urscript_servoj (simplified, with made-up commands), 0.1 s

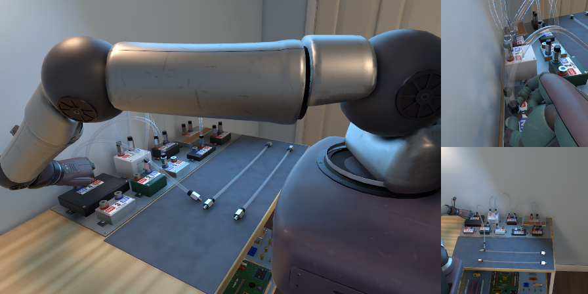R joints -26 88 -32 42 -30 56 169, 778 -5 77, 67 -26 -69, -35 -94 2, 6, tips 17 32 107, 18 61 109, 6 45 62, -10 43 56, -22 42 51. Torso joints 755. Base. Camera 81 360 451, 46 -79 -40, -87 -49 -3
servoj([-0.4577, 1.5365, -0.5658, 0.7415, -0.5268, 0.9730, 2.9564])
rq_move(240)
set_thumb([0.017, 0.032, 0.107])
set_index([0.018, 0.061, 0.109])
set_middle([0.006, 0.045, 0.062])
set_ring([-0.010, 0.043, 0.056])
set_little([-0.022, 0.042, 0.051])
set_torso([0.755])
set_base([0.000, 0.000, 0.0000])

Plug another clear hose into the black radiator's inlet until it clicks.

servoj([-0.4151, 1.5811, -0.5565, 0.6380, -0.5193, 1.0108, 2.9147])
rq_move(255)
set_thumb([0.018, 0.045, 0.100])
set_index([0.021, 0.047, 0.101])
set_little([-0.021, 0.042, 0.051])
set_base([0.000, 0.000, 0.0001])
